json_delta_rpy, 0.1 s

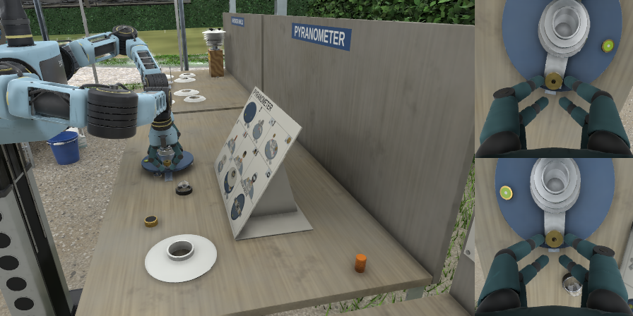R 390 -36 50, 0 16 -99, 100 2 0, 28, tips 18 -22 131, 19 23 131, -19 16 129, -19 -16 129. L 387 131 49, 3 -16 -99, -98 -17 0, 28, tips 18 22 131, 19 -22 131, -19 -16 129, -19 16 129. Base. Camera 436 -1040 498, 16 90 -41, 98 -19 -3

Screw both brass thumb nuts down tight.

{"right": {"position": {"x": 3.1, "y": 3.1, "z": 0.1}, "rotation": {"roll": -2.3, "pitch": -1.4, "yaw": 10.9}, "grip": 0.26, "ring": {"ring_x": 0.0, "ring_y": -1.7, "ring_z": 0.6}}, "left": {"position": {"x": -2.6, "y": -2.4, "z": 1.1}, "rotation": {"roll": 2.3, "pitch": 1.5, "yaw": 12.0}}}
